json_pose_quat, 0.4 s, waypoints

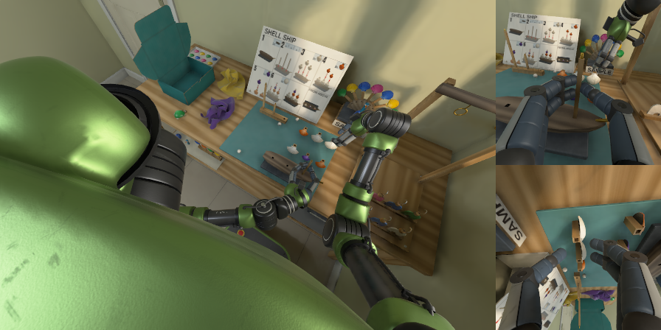R 650 -44 886, 3 32 -95, -100 -1 -3, 35, tips 0 -27 145, 12 25 146, -12 25 147. L 434 5 906, 99 12 -6, 12 -99 0, 2, tips 0 10 145, 12 -9 146, -12 -9 146. Base. Camera 85 34 1493, 37 24 -90, 55 -84 0
{"right": {"position": [0.650, -0.044, 0.886], "rotation": [0.126, -0.703, 0.692, 0.106], "gripper": 0.035, "thumb": [0.000, -0.027, 0.145], "index": [0.012, 0.025, 0.146], "middle": [-0.012, 0.025, 0.147]}, "left": {"position": [0.434, 0.005, 0.906], "rotation": [0.042, -0.727, -0.045, -0.684], "gripper": 0.002, "thumb": [0.000, 0.010, 0.145], "index": [0.012, -0.009, 0.146], "middle": [-0.012, -0.009, 0.146]}, "base": [0.000, 0.000, 0.000]}

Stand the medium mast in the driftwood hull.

{"right": {"index": [0.012, 0.026, 0.146], "middle": [-0.012, 0.026, 0.147]}, "left": {"position": [0.434, 0.005, 0.904], "gripper": 0.011, "thumb": [0.000, 0.014, 0.145], "index": [0.012, -0.015, 0.146], "middle": [-0.012, -0.015, 0.146]}}
